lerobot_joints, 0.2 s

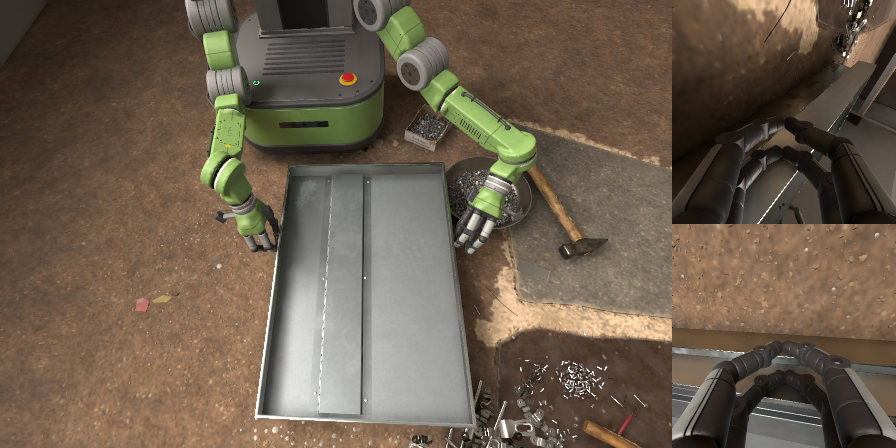R joints -10 9 20 74 154 110 -25, 562 -74 92, 18 20 -96, -98 2 -18, 0, tips 18 -8 146, 18 5 146, -18 6 145, -18 -6 145. L joints 45 8 33 39 81 -90 135, 571 410 96, 67 -45 -59, 65 -2 76, 0, tips 18 7 146, 18 -6 146, -18 -9 146, -18 5 145. Torso joints 11. Camera 994 170 951, -49 -8 -87, -3 100 -7
{"right_j1.pos": -9.5, "right_j2.pos": 8.7, "right_j3.pos": 20.5, "right_j4.pos": 73.6, "right_j5.pos": 153.9, "right_j6.pos": 110.5, "right_j7.pos": -25.1, "right_grip.pos": 0, "right_thumb_x.pos": 18.4, "right_thumb_y.pos": -7.8, "right_thumb_z.pos": 146.3, "right_index_x.pos": 18.4, "right_index_y.pos": 5.1, "right_index_z.pos": 146.3, "right_middle_x.pos": -18.4, "right_middle_y.pos": 6.4, "right_middle_z.pos": 145.5, "right_ring_x.pos": -18.4, "right_ring_y.pos": -6.4, "right_ring_z.pos": 145.5, "left_j1.pos": 45.2, "left_j2.pos": 8.3, "left_j3.pos": 33.5, "left_j4.pos": 38.6, "left_j5.pos": 81.4, "left_j6.pos": -89.9, "left_j7.pos": 135.3, "left_grip.pos": 0, "left_thumb_x.pos": 18.4, "left_thumb_y.pos": 6.6, "left_thumb_z.pos": 146.3, "left_index_x.pos": 18.4, "left_index_y.pos": -6.3, "left_index_z.pos": 146.3, "left_middle_x.pos": -18.4, "left_middle_y.pos": -8.8, "left_middle_z.pos": 145.8, "left_ring_x.pos": -18.4, "left_ring_y.pos": 4.6, "left_ring_z.pos": 145.2, "t1.pos": 10.7}

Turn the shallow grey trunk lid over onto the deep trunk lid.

{"right_j1.pos": -9.8, "right_j2.pos": 7.5, "right_j3.pos": 21.8, "right_j4.pos": 76.0, "right_j5.pos": 155.7, "right_j6.pos": 111.7, "right_j7.pos": -25.2, "right_grip.pos": 0, "right_thumb_x.pos": 18.4, "right_thumb_y.pos": -5.1, "right_thumb_z.pos": 145.2, "right_index_x.pos": 18.4, "right_index_y.pos": 1.0, "right_index_z.pos": 144.4, "right_middle_x.pos": -18.4, "right_middle_y.pos": 3.4, "right_middle_z.pos": 144.4, "right_ring_x.pos": -18.4, "right_ring_y.pos": -3.2, "right_ring_z.pos": 143.8, "left_j1.pos": 45.7, "left_j2.pos": 9.6, "left_j3.pos": 32.9, "left_j4.pos": 36.9, "left_j5.pos": 88.4, "left_j6.pos": -94.8, "left_j7.pos": 133.3, "left_grip.pos": 0, "left_thumb_x.pos": 18.4, "left_thumb_y.pos": 4.2, "left_thumb_z.pos": 145.2, "left_index_x.pos": 18.4, "left_index_y.pos": -2.4, "left_index_z.pos": 144.6, "left_middle_x.pos": -18.4, "left_middle_y.pos": -2.6, "left_middle_z.pos": 144.1, "left_ring_x.pos": -18.4, "left_ring_y.pos": 1.7, "left_ring_z.pos": 144.4, "t1.pos": 11.3}
